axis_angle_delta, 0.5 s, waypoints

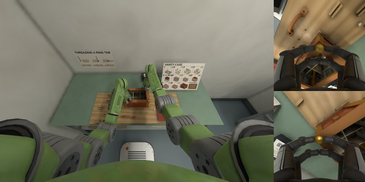R 640 -91 132, 3 6 -100, -83 56 1, 17, tips 19 -17 130, 18 16 131, -18 7 127, -18 -7 126. L 504 95 130, 4 -5 -100, 78 63 0, 17, tips 19 17 130, 18 -16 130, -18 -7 127, -18 7 127. Base. Head 0 56. Camera 106 0 875, 56 0 -83, 0 -100 0

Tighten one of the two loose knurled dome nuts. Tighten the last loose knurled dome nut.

right position: 0.9 -1.7 0.0; rotation: -0.01 -0.01 -1.00 61.2; gripper: 0.3; thumb: 0.0 0.1 -0.1; index: 0.0 -0.5 -0.2; middle: 0.0 0.5 0.2; ring: 0.0 -0.5 0.3
left position: -2.0 -0.2 0.0; rotation: 0.00 0.00 -1.00 63.0; gripper: 0.3; thumb: 0.0 -0.2 -0.1; index: 0.0 0.4 -0.1; middle: 0.0 -0.5 0.2; ring: 0.0 0.5 0.2
base: 0.0 0.0 0.0
head: 0.2 0.0
